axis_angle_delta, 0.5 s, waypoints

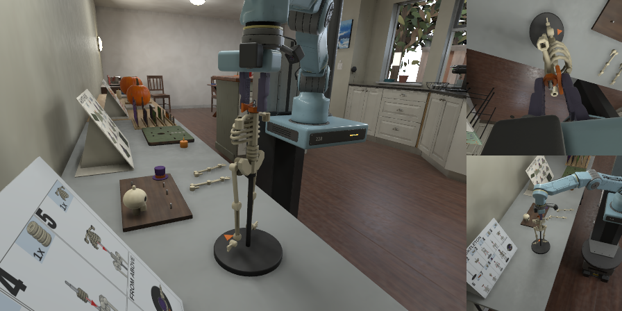R 529 -513 307, 0 0 -100, -87 -50 -1, 24. Camera 931 -744 363, -86 40 -31, 41 91 2

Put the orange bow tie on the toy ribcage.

position: 0.0 0.0 -0.1; gripper: 3.9
